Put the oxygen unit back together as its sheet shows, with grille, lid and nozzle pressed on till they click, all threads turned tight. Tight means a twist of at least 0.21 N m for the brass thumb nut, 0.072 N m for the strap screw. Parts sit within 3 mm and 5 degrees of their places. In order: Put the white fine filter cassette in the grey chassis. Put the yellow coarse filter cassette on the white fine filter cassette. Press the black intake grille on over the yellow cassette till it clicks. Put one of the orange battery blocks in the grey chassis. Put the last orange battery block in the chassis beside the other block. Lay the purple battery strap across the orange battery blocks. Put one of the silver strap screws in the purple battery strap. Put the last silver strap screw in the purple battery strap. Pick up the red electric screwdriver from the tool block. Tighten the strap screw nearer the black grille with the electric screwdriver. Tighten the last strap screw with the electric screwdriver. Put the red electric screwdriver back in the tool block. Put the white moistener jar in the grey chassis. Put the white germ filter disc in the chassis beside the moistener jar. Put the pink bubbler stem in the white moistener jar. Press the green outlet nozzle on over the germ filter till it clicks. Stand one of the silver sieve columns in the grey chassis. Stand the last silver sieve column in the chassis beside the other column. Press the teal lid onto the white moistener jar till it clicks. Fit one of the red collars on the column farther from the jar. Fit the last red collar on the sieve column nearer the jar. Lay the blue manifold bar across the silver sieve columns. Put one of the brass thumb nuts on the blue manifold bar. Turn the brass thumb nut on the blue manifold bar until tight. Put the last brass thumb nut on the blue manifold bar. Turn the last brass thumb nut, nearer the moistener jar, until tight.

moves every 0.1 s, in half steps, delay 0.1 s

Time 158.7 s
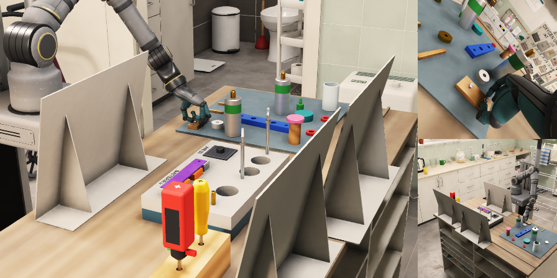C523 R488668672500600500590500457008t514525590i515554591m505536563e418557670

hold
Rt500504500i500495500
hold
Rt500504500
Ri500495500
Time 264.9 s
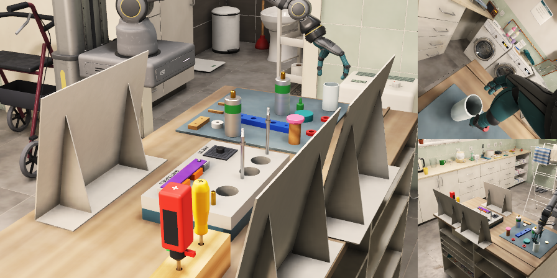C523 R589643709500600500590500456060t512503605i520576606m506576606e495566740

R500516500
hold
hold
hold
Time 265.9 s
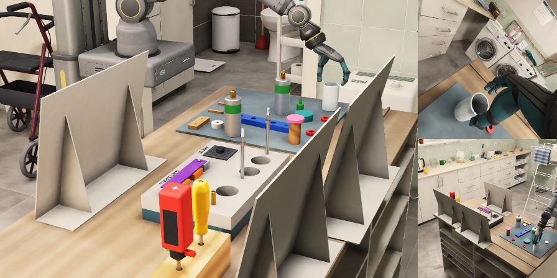C523 R589648709500600500590500457060t512503605i520576606m506576606e496569740

R498532499
hold
hold
Ri500499500m500497500
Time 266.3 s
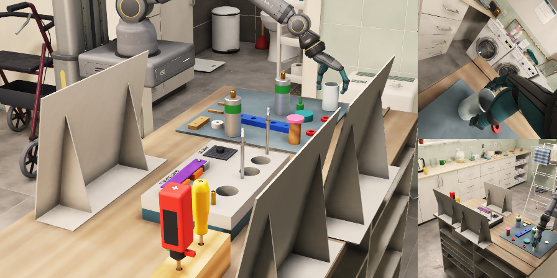C523 R589653709500600501590500457060t512503605i520576606m506576606e497572739

Rt500503500i500497500m500495500
hold
Ri500497500m500495500
Rt500503500i500496500m500495500
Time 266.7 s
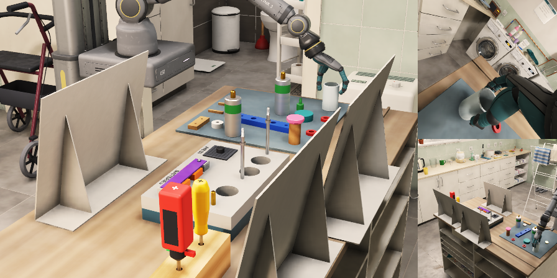C523 R589654709500600501590500457055t512505605i520573606m506572606e497572739

Rm500495500
Rt500503500i500496500m500494500
Ri500496500m500494500
Rt500503500i500496500m500494500
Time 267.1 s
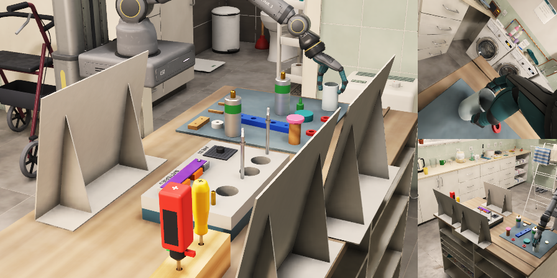C523 R589654709500600501590500457048t512508605i520569606m505566606e497572739

Rt500498500i500495500m500499500
Ri500494499m500500499
Ri500494500
Rt500499500i500494500
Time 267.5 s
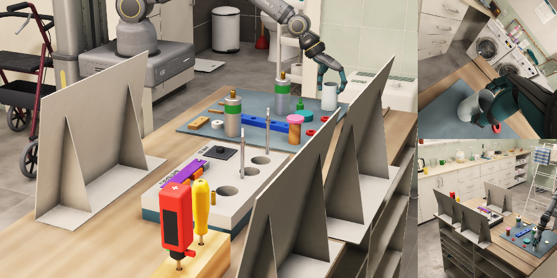C523 R589654709500600501590500457045t512506605i520564605m505564606e497572739

Rt501504500i499499500m500497500
Rt501511499i499497499m500494499
Rt501518498i499495498m500492498
Ri499493499
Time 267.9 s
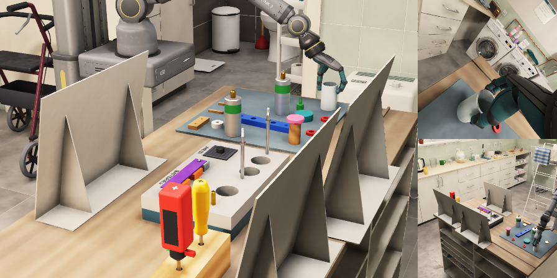C523 R589654709500600501590500457043t513506605i520562606m505562605e497572739

Rt501517498i499490498m499490497
Rt500512499i499492499m500492498
hold
hold
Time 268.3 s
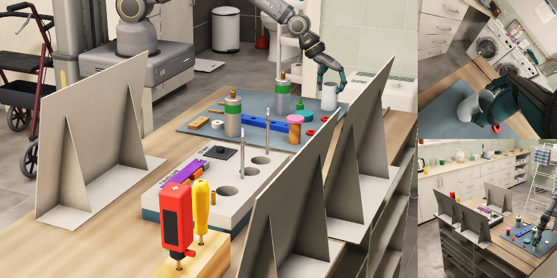C523 R589654709500600501590500457041t513508604i520562605m505561605e497572739

R499476497
R495452492500502500500
R485428471500508500500
R473414449500514500500
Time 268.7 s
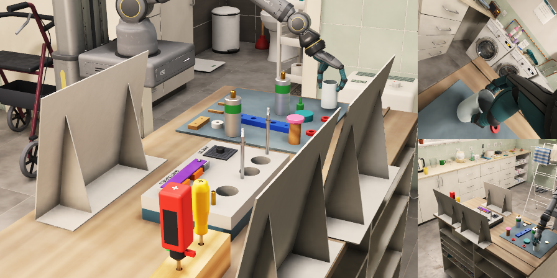C523 R589651709500600501590500457041t513507604i520561605m506561605e497570739

R463410428500518500500
R456412414500522500500
R452416407500524500500
R450420401500526500500
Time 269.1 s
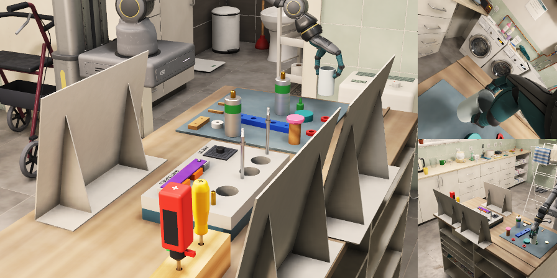C523 R584637699501600501586500449041t513507604i520561605m506561605e492562737

R448422401500526500500
R447424398499526502500
R449426399499526502500
R448428396499526502500
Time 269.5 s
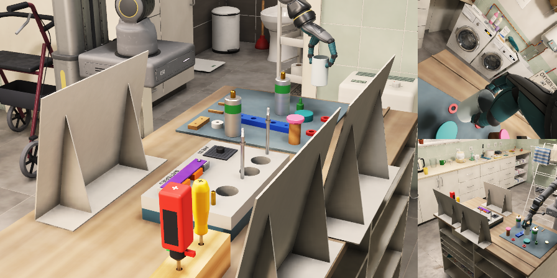C523 R576624683501600501578500437041t513507604i520561605m506561605e487557733

R448428396500528500500
R447430398500528500500
R449432399500526500500
R451436404500524500500
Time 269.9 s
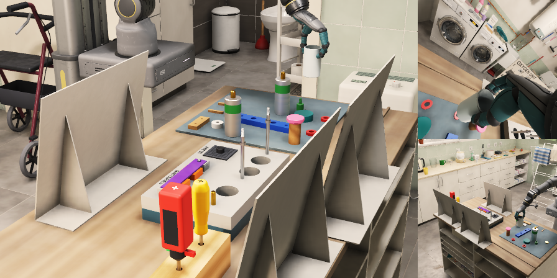C523 R568613666501600501567500426041t513507604i520561605m506561605e485556729

R459446418500522500500
R467458436500518500500
R479474460
hold
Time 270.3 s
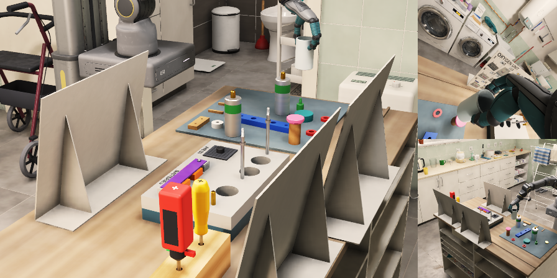C523 R561604652501600501557500418041t513507604i520561605m506561605e484558723

hold
hold
R498498499
hold
hold
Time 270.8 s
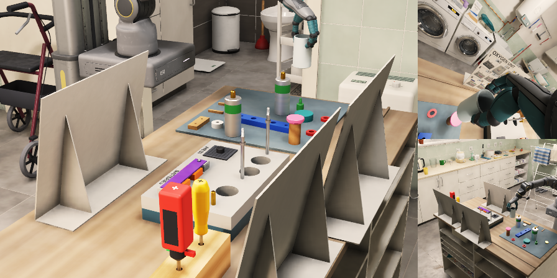C523 R560602650501600501555500417041t513507604i520561605m506561605e483559721

B500498500
B501491500
B502482500
B503472500
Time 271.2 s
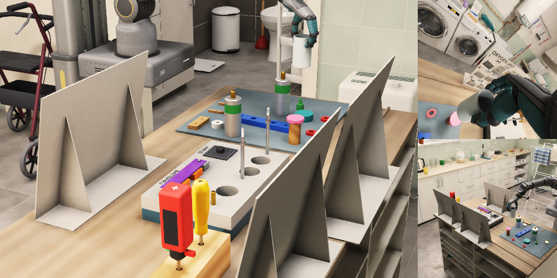C523 R559602649501600500555500417041t513507604i520561605m506561605e483559720

B504463500
B505455500
B506448500
B506442500
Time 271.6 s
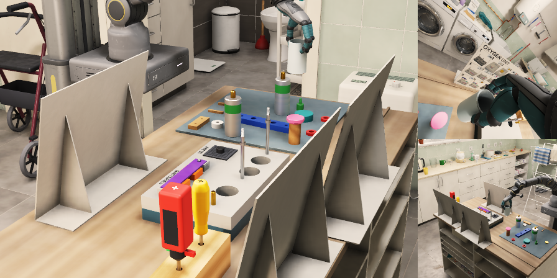C523 R554602634501600501555500417041t513507604i520561605m506561605e478559705

B506438500
B507435500
B508432500
B508431501
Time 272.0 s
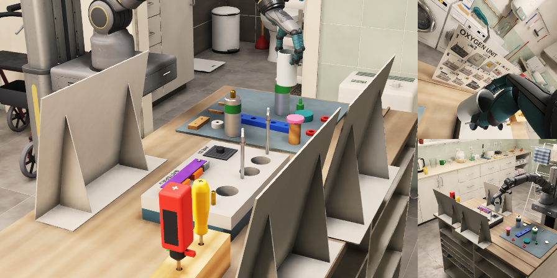C523 R545602609501600501555500417041t513507604i520561605m506561605e469559680

B507433501
B507436500
B506439500
B506444500
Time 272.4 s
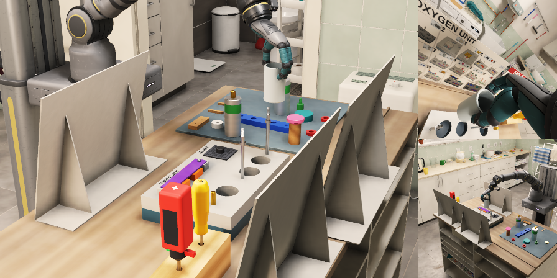C523 R536602581501600501555500417041t513507604i520561605m506561605e460559652

B505451500
B505458500
B504466500
B503476500
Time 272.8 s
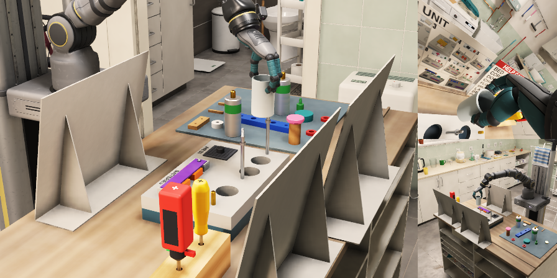C523 R528602560501600501555500417041t513507604i520561605m506561605e452559632

B501485500
hold
hold
hold
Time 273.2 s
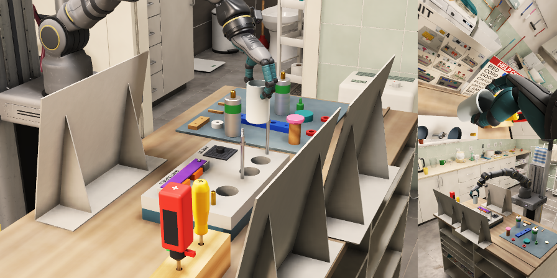C523 R526602553501600501555500417041t513507604i520561605m506561605e450559625

Rt499513499i500494499m499493498
hold
hold
R498502499
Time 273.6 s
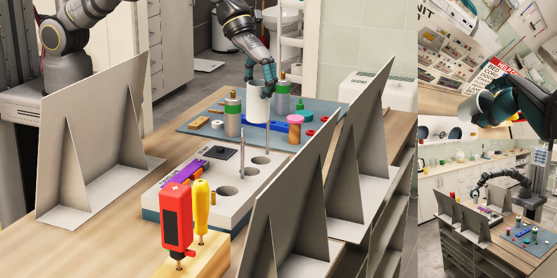C523 R526602553501600501555500417041t512507604i520561605m505561605e450559625

R490522494500508500500
R480546486500514500500
R465576480500522500500
R454600476500528500500
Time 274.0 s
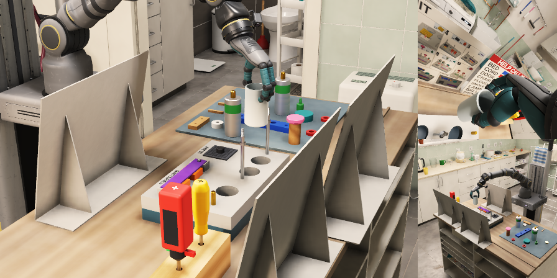C523 R525605553501600501553500415041t511507604i521561605m505561605e450558625

R445614477500528500500
R440618479500526500500
R441608486500520500500
R447594493500514500500
